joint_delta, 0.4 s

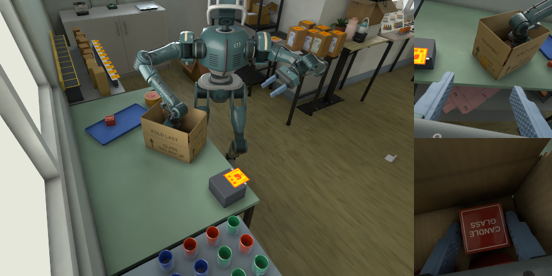R joints 99 39 -127 91 95 -93 -16, 418 -326 43, -34 -44 -83, -88 46 12, 55. L joints 73 61 -50 104 120 -64 147, 486 165 327, 26 -83 -49, -95 -31 1, 70. Torso joints 322. Base. Camera 1434 -133 880, -75 2 -66, 2 100 1

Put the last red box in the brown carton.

R550521524524526447488508 B500500500
